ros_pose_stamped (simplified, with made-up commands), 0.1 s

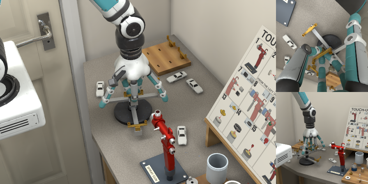R 439 -42 127, -1 -1 -100, 31 95 -1, 9, tips 0 -14 146, 95 -31 143, 8 9 146, -7 10 146, -89 -29 145. Base. Camera 68 -989 1030, 28 70 -66, 91 -41 -4
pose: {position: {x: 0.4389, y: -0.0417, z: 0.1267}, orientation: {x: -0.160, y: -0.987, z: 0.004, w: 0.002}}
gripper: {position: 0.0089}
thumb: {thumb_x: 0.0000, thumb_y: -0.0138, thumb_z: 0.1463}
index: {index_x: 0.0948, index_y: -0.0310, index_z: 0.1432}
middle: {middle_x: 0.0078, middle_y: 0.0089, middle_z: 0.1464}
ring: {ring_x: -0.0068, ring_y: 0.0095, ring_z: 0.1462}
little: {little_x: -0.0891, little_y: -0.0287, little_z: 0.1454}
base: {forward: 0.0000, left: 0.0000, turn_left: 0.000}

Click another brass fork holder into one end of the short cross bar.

pose: {position: {x: 0.4391, y: -0.0416, z: 0.1277}, orientation: {x: -0.159, y: -0.987, z: 0.004, w: 0.002}}
gripper: {position: 0.0000}
thumb: {thumb_x: 0.0000, thumb_y: -0.0052, thumb_z: 0.1417}
index: {index_x: 0.0987, index_y: -0.0322, index_z: 0.1409}
middle: {middle_x: 0.0050, middle_y: 0.0026, middle_z: 0.1429}
ring: {ring_x: -0.0052, ring_y: 0.0035, ring_z: 0.1431}
little: {little_x: -0.0890, little_y: -0.0286, little_z: 0.1455}
base: {forward: 0.0000, left: -0.0001, turn_left: 0.000}
